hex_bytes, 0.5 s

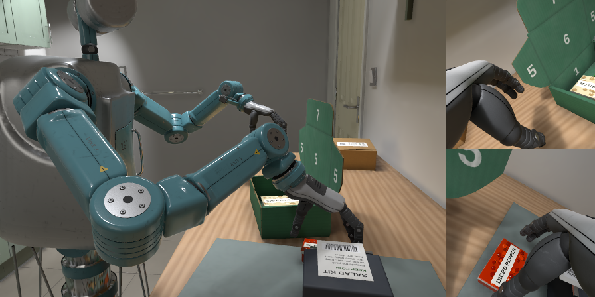R 186 318 619, 7 98 19, 92 1 -38, 96, tips 15 -10 124, 21 104 125, 4 104 125. L 138 210 1092, 12 93 -34, -91 24 34, 70, tips 15 -5 125, 21 -89 125, 4 -89 125. Base. Camera 1230, -1 21 98, 100 4 0

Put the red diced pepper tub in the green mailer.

7DF8029827F680381F3DC8018C58088007618077FF74E80080080080080080080046B800800800800800800800800800800800800
